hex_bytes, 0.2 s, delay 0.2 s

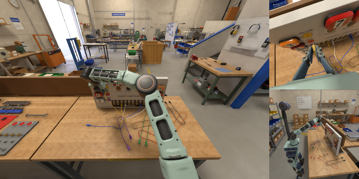R -255 445 633, 4 82 57, 100 -2 -4, 13. Base. Head 0 34. Camera 728, 0 56 83, 100 0 0

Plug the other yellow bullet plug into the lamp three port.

81A7EE809800800800FFE800800800800800
